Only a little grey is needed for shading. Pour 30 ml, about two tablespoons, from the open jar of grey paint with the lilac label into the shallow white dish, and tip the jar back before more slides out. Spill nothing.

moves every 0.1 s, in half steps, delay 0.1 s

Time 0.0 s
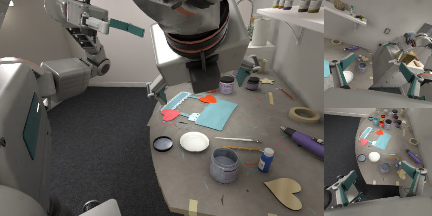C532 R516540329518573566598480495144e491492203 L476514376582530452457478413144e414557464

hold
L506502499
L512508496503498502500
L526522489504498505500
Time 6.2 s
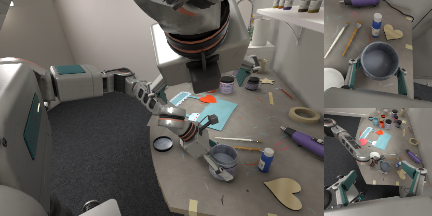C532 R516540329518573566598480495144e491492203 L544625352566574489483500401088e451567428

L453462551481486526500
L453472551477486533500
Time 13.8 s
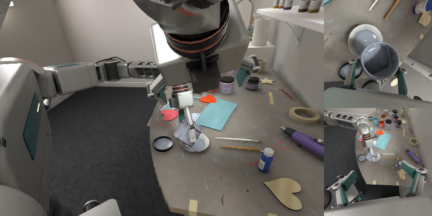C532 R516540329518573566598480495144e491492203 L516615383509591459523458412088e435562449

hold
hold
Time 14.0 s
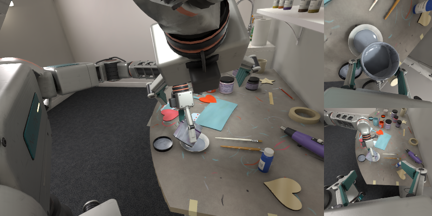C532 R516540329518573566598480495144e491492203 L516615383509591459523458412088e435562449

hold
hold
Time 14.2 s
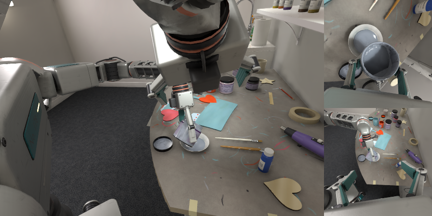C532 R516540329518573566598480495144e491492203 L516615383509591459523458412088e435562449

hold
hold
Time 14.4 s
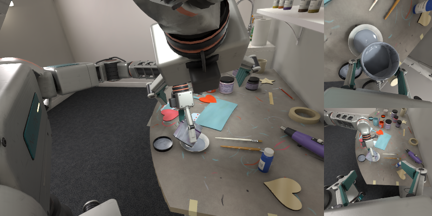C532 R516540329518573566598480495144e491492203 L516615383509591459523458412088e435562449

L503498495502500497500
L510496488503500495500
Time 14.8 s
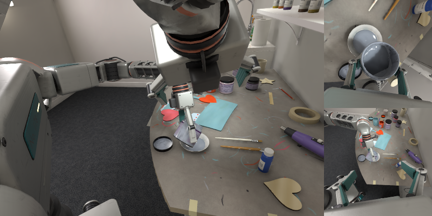C532 R516540329518573566598480495144e491492203 L517615382510591459522458412088e435562448

L532496466516506472500
L536496459520508465500
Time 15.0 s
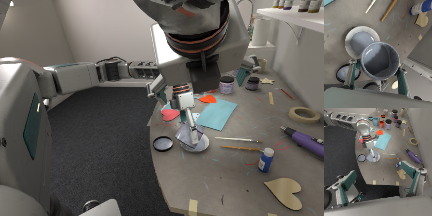C532 R516540329518573566598480495144e491492203 L518615381513591461521459411088e436562448

L542496453523510460500
L545496448524510459500
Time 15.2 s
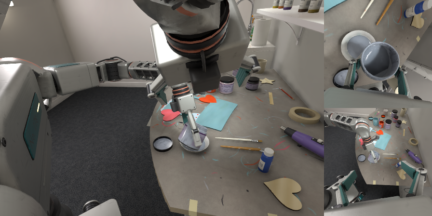C532 R516540329518573566598480495144e491492203 L521615378521592466515463408088e438561447

L549498446524510459500
L549500446523510460500
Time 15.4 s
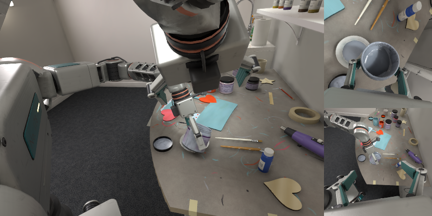C532 R516540329518573566598480495144e491492203 L525615373531591472508468405088e439561445

L549502446523512460500
L547504445525512461500
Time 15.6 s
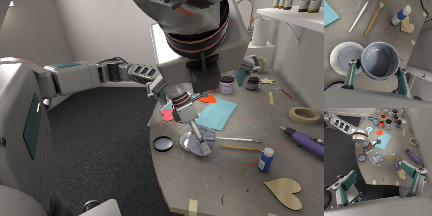C532 R516540329518573566598480495144e491492203 L529615369540589478502475403088e442561442

L546508447527512462500
L545512448527512462500
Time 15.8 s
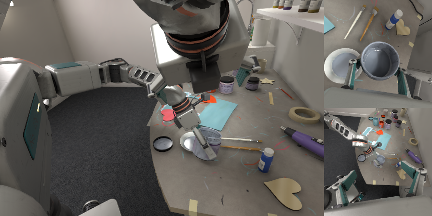C532 R516540329518573565598480495144e491492203 L533616365549585482496481402088e444561439

L545522446523514467500
L544532447518516471500
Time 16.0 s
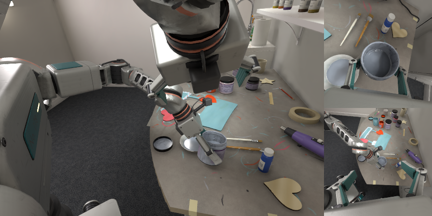C532 R516540329518573565598480495144e491492203 L537617361557581487492490401088e447561435

L538542453512514482500
L530548465507510490500
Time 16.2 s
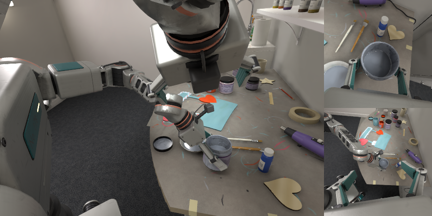C532 R516540329518573565598480495144e491492203 L541619356564576489487497401088e450563431

L520546477
L510538488
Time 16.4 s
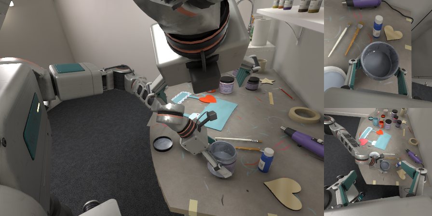C532 R516540329518573565598480495144e491492203 L543622353566574489484499401088e451566428

L503522495
hold
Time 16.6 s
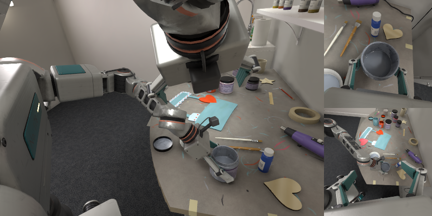C532 R516540329518573565598480495144e491492203 L545626351566574488483500402088e451569426

hold
hold
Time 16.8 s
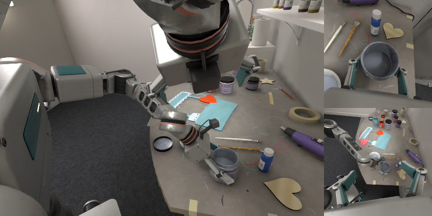C532 R516540329518573566598480495144e491492203 L545628351567574488483500402088e451569426

hold
hold
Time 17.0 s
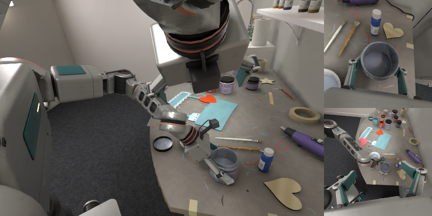C532 R516540329518573566598480495144e491492203 L545628351567574488482500402088e451569426

hold
L500500500500500500533
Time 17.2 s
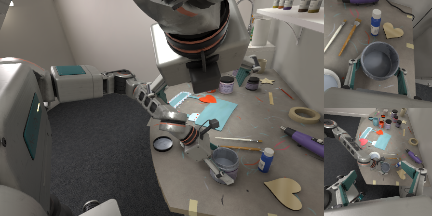C532 R516540329518573566598480495144e491492203 L545628351566574488482500402088e451569426

hold
hold
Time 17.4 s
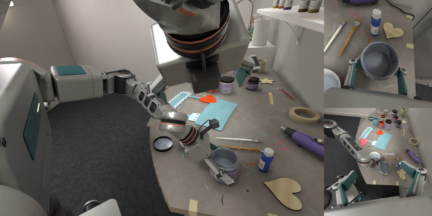C532 R516540329518573566598480495144e491492203 L545628351566574488482500402089e451569426

hold
hold
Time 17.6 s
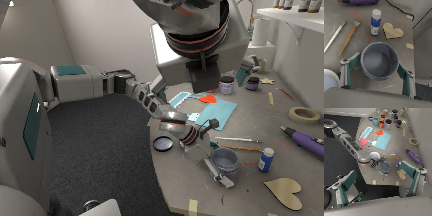C532 R516540329518573566598480495144e491492203 L545628351567574488482500402122e451569426

hold
L497498501500500500522
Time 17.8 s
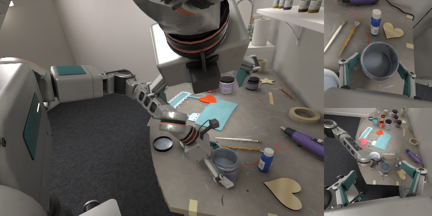C532 R516540329518573566598480495144e491492203 L545628351566574488482500402122e451570426

L492490502
L481478504
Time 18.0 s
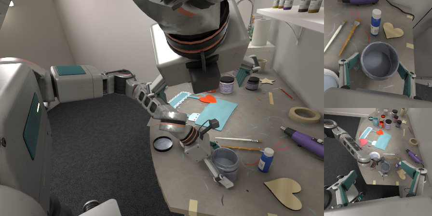C532 R516540329518573566598480495144e491492203 L545628351566574488482500402122e451570426

L465460506
L450444511
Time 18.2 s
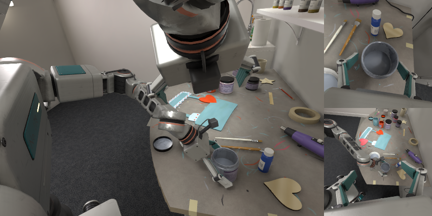C532 R516540329518573566598480495144e491492203 L544627351566574488482500402127e451569427

L436428511
L430422512
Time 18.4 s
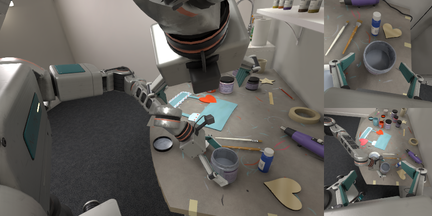C532 R516540329518573566598480495144e491492203 L541624352567574488482500402144e450566430

L430424512
L441436510
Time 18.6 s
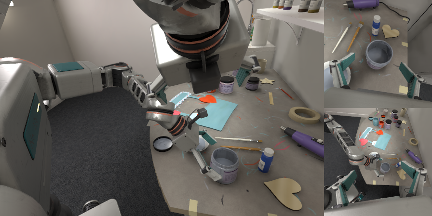C532 R516540329518573566598480495144e491492203 L535616353567573488482500402144e448562433

L457454508501500503500
L473470504
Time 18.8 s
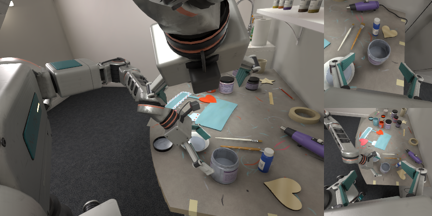C532 R516540329518573566598480495144e491492203 L529610354567573488482500402144e447558436

L486484503
Le498486503
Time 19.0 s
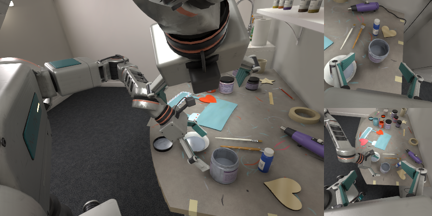C532 R516540329518573566598480495144e491492203 L527607354566574488482500402144e446556438

hold
hold
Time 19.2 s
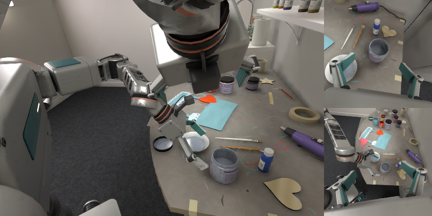C532 R516540329518573566598480495144e491492203 L526607354566574488482500402144e446555438

hold
hold
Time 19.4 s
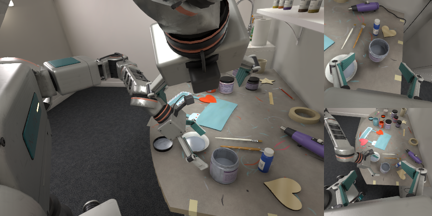C532 R516540329518573566598480495144e491492203 L526607354566574488482500402144e446554438

hold
hold
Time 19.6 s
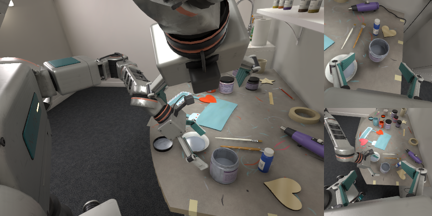C532 R516540329518573566598480495144e491492203 L526607354566574488482500402144e446554438

hold
hold
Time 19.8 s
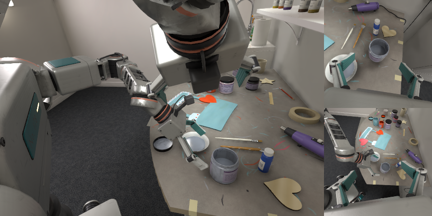C532 R516540329518573566598480495144e491492203 L526607354566574488482500402144e446554438

hold
hold
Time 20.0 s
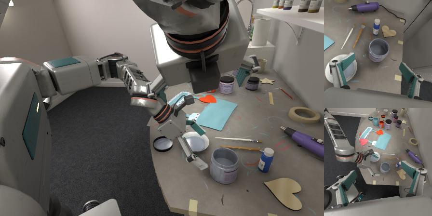C532 R516540329518573566598480495144e491492203 L526607354566574488482500402144e446554438

hold
hold
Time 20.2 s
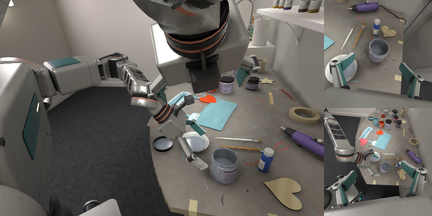C532 R516540329518573566598480495144e491492203 L526607354566574488482500402144e446554438

hold
hold
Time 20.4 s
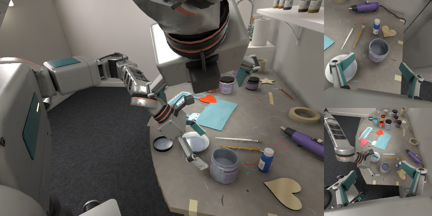C532 R516540329518573566598480495144e491492203 L526607354566574488482500402144e446554438

hold
hold
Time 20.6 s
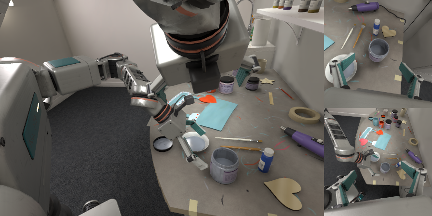C532 R516540329518573566598480495144e491492203 L526607354566574488482500402144e446554438

done
